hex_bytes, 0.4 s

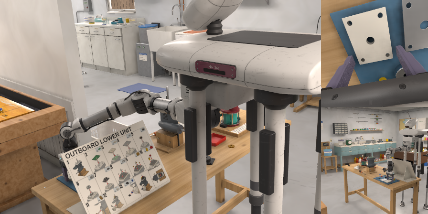R -458 826 1485, 0 100 -1, 72 0 69, 80. Base. Camera 858, -2 33 94, 100 7 0

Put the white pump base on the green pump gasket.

802800804800800800501800800800
